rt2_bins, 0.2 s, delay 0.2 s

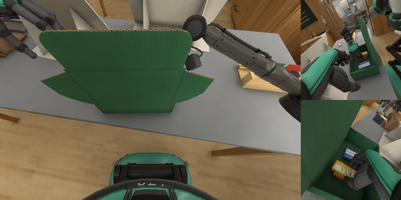R 412 3 50, -18 0 -98, -1 100 0, 27, tips 15 23 124, 21 66 125, 4 65 126, -12 65 122, -27 61 109. L 430 258 210, -19 -31 -93, -17 94 -28, 67, tips 15 -6 124, 21 -88 125, 4 -87 125, -12 -88 122, -27 -90 109. Base. Head 0 47. Camera 189 0 394, 46 0 -89, 0 -100 0

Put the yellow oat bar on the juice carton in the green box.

0 127 128 128 128 128 128 186 128 118 130 128 133 129 128 131 129 128 130 129 128 128 128 128 128 128 128 128 128 77 128 128 128 128 128 128 128 128 128 128 128 128 128 128 128 128 128 128 128 128
